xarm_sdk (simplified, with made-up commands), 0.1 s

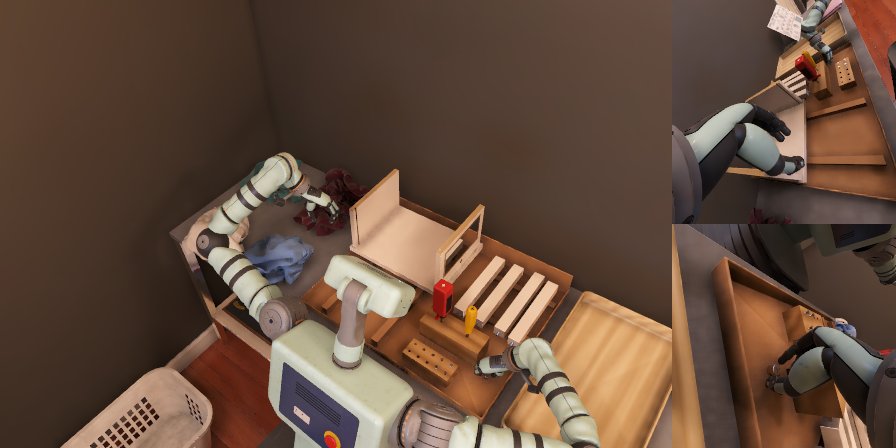R 439 -203 21, 20 16 -97, -54 84 2, 14, tips 13 21 104, 13 57 105, 5 36 62. L 412 340 338, 0 0 -100, -58 82 0, 34, tips 13 -16 104, 17 -62 105, 3 -63 105. Base. Camera -336 -485 1373, 50 52 -69, 65 -75 -9
right.set_servo_cartesian([438.8, -203.1, 20.7, 178.6, 15.0, -147.5])
right.set_gripper_position(143)
right.move_thumb(12.7, 20.7, 104.3)
right.move_index(12.7, 57.3, 105.3)
right.move_middle(5.2, 36.5, 62.1)
left.set_servo_cartesian([412.4, 340.1, 337.8, 180.0, 0.0, -144.8])
left.set_gripper_position(357)
left.move_thumb(12.8, -15.9, 104.2)
left.move_index(17.4, -62.1, 105.0)
left.move_middle(3.2, -62.6, 105.3)
base.move(0.0, 0.0, 0.0)

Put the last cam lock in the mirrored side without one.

right.set_servo_cartesian([438.8, -203.1, 20.8, 178.6, 15.0, -147.5])
right.set_gripper_position(71)
right.move_thumb(12.7, 25.7, 104.3)
right.move_index(12.7, 52.3, 105.3)
right.move_middle(5.0, 36.6, 61.7)
left.set_servo_cartesian([412.4, 339.8, 337.9, 180.0, 0.0, -144.8])
left.move_thumb(12.0, -15.5, 104.7)
left.move_middle(3.2, -62.5, 105.5)
base.move(0.1, -0.2, 0.0)
